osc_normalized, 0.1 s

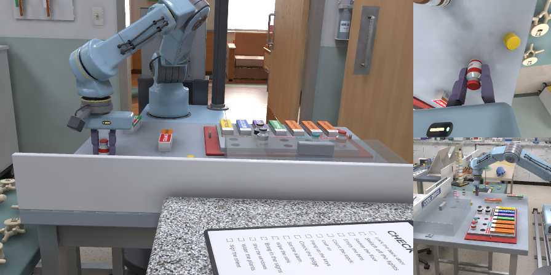R 655 -99 889, 0 0 -100, 3 -100 0, 24. Base. Camera 1495 142 1189, -95 0 -30, -1 100 3

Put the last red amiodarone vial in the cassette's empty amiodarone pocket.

[0.000, 0.003, 0.028, 0.000, 0.000, 0.000, 0.38, 0.000, 0.000, 0.000]
